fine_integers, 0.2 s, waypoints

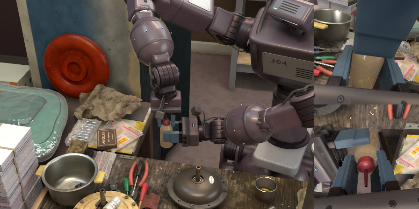R 591 -306 190, -1 0 -100, 44 -90 -1, 32. L 589 -304 143, 44 -90 -1, -90 -44 0, 41. Camera 1664 220 1072, -73 -38 -56, -45 89 -1
59064,-30584,18981,-30537,-7099,144,3170,58921,-30369,14349,15403,-9607,15272,4092

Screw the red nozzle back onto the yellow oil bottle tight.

59070,-30574,18981,-27960,-14150,42,3170,58944,-30362,14363,15403,-9605,15275,3912
